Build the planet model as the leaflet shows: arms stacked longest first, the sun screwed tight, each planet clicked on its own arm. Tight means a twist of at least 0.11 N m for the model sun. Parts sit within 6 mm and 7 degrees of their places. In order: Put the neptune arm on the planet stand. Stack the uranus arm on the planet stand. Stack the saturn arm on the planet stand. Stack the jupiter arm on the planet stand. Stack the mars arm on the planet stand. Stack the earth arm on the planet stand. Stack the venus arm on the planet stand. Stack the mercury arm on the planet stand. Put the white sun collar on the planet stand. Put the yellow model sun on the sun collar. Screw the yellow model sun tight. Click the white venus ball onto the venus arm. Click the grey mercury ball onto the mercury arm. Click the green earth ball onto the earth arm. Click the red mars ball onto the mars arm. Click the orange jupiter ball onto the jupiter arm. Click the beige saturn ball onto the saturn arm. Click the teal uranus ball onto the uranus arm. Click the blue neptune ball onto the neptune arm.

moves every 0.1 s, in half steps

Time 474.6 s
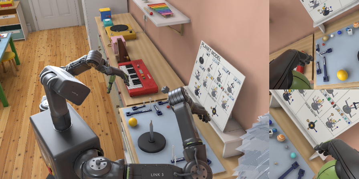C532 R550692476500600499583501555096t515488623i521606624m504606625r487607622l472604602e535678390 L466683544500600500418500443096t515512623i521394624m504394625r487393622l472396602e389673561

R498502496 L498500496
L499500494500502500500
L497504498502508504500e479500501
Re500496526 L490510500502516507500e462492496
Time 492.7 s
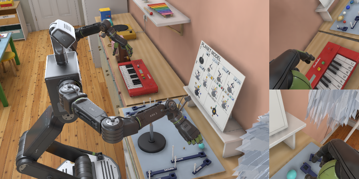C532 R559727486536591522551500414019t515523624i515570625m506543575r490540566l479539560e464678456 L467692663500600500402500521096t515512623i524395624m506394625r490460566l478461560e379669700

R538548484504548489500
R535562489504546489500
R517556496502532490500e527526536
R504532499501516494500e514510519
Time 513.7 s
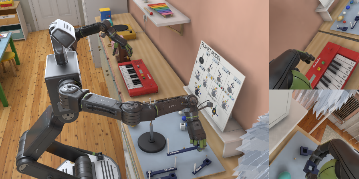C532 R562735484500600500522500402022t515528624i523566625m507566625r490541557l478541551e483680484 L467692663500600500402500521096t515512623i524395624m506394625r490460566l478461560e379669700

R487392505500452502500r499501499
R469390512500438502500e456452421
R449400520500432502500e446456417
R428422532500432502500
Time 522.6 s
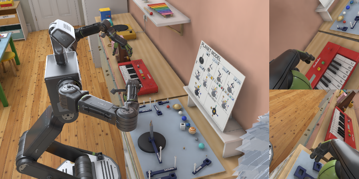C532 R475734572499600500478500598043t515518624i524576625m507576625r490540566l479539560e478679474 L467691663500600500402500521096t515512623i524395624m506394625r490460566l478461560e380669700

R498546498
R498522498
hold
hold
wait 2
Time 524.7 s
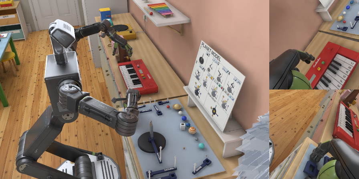C532 R474747571500600500479500598043t515518625i524576625m507576625r490540566l479539560e477687474 L467692663500600500402500521096t515512623i524395624m506394625r490460566l478461560e379669700

hold
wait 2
R498500498500498500500t500505500i500495500m500495500
hold
Ri500495500m500495500
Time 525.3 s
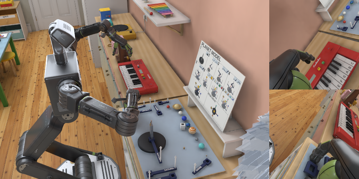C532 R474747571500600500478500598038t515519625i524572625m507573625r490540566l479539560e477687475 L466692663500600500402500521096t515512623i524395624m506394625r490460566l478461560e379669700

Rt500506500i500495500m500495500
Ri500495500m500495500
Rt500506499i500495500m500495500
Rt500507499i500495500m500495500
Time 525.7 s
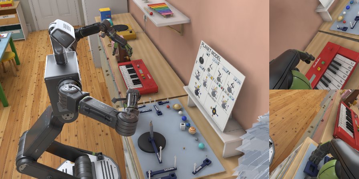C532 R474747571500600500478500598032t515521625i524567625m506567625r490540566l479539560e477687475 L466692663500600500402500521096t515512623i524395624m506394625r490460566l478461560e379669700

Rt500507499i500495500m500495500
Rt500501500i500495500m500495500
Rt500506499i499498499m500498499
Rt501516496i499494498m499494497r500500497l500500498
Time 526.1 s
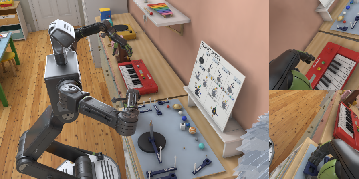C532 R474747572500600500478500597025t515523625i524563626m507564626r490540566l479539560e477687475 L466692663500600500402500521096t515512623i524395624m506394625r490460566l478461560e379669700

R501498496t502526492i498490496m499490495
R500490498t503527491i498489496m499489495r500500497l501500497
R500480498i498487496m500488495r500500497l501500497
R498474498r500500497
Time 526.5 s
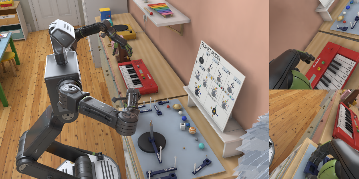C532 R475745571499600500478500598022t515526624i523564625m506564625r490540563l479539557e477686474 L467692663500600500402500521096t515512623i524395624m506394625r490460566l478461560e379669700

R498476498t502525492r500500497l500500498
R498484500r500500497l500500498
hold
Rr500501497l500501498
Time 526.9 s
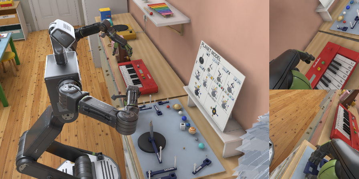C532 R475742572499600500478500598022t515526624i524563625m507564625r490540559l479539554e478685474 L466692663500600500402500521096t515512623i524395624m506394625r490460566l478461560e379669700

hold
R498494498
R498464498r500501499l500501498
R499430496e501464494
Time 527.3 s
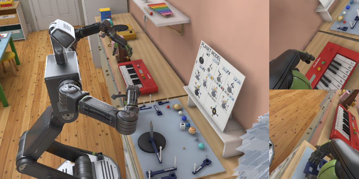C532 R475739572499600500478500597022t515526624i524563625m507564625r490541557l478541552e478684474 L467692663500600500402500521096t515512623i524395624m506394625r490460566l478461560e379669700

R502398490e499450487
R506382481502502500500r499501499e493442484
R517384461
R528398434
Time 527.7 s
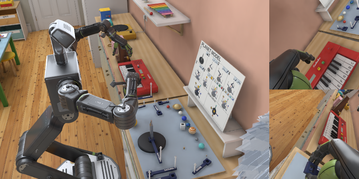C532 R477716567500600501479499598022t515526624i524563625m507564625r490542556l478541551e476672469 L466692663500600500402500521096t515512623i524395624m506394625r490460566l478461560e380670700

R542424409
R550452392502500500500
R556476383
R558492382e442504447
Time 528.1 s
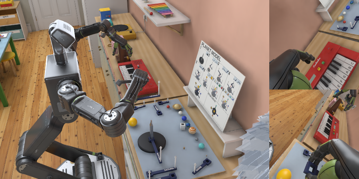C532 R487704546500600503479497598022t515526624i524563625m507564625r490542556l478541551e464671456 L466692663500600500402500521096t515512623i524395624m506394625r490460566l478461560e380669700

R558500382500500500500e450502459
R556500383e456504466
R550502392500500500500e470504479
R545502405e479504485
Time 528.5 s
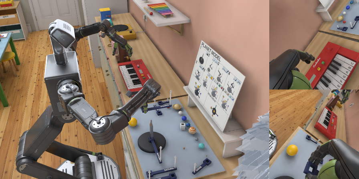C532 R499704522500600504479496598022t515526624i524563625m507564625r490542556l478541551e454672448 L466691663500600500402500521096t515512623i524395624m506394625r490460566l478461560e379669700

R537506424e487500493
R526508444500502500500e493502494
R515506470
hold
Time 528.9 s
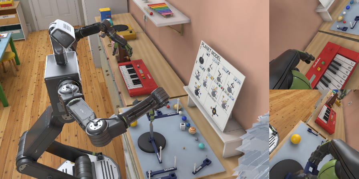C532 R506706509500600505480496598022t515526624i524563625m507564625r490542556l478541551e452673447 L467692663500600500402500521096t515512623i524395624m506394625r490460566l478461560e379669700

hold
hold
hold
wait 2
R500500502
